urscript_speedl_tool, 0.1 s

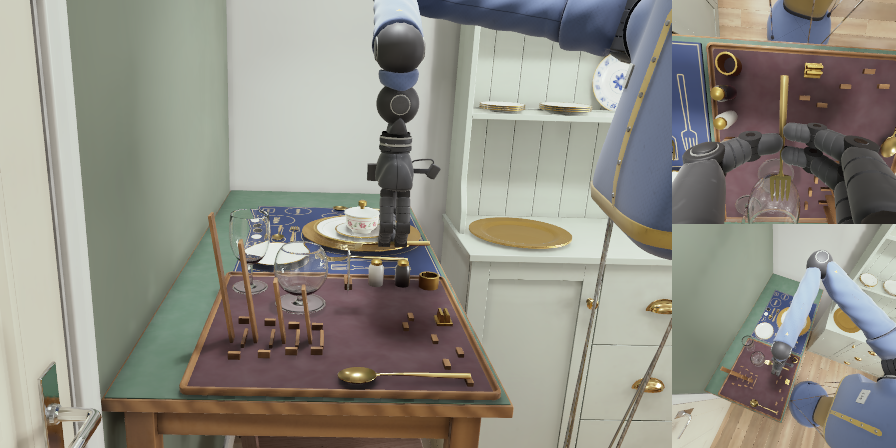R 115 370 1134, 0 100 -3, 1 -3 -100, 0, tips 0 -13 159, 15 8 160, -15 8 161. Base. Camera 510, 1 28 96, 100 -3 0

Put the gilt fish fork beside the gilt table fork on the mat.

speedl(in_tool([-0.004, -0.224, -0.002, 0.00, 0.00, 0.00]), a=5)
rq_move(255)
set_thumb([0.000, 0.000, 0.000])
set_index([0.000, 0.000, 0.000])
set_middle([0.000, 0.000, 0.000])
set_base([0.000, 0.000, 0.00])
